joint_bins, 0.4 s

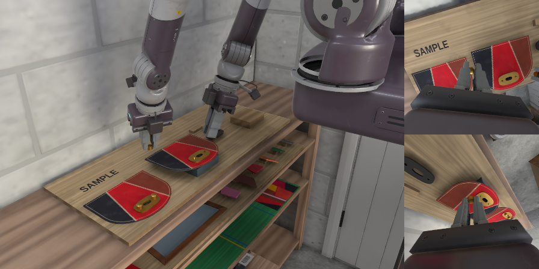R joints -20 25 79 57 -107 -11 74, 414 -13 94, 18 26 -95, -82 57 0, 13. L joints 0 31 69 59 72 12 80, 494 145 108, 30 -19 -93, -52 -86 1, 14. Torso joints 876. Base. Camera -61 722 539, 50 -73 -46, -83 -56 -1

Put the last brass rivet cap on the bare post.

111 152 107 125 120 127 127 0 177 116 134 133 94 155 86 0 128 128 128 128
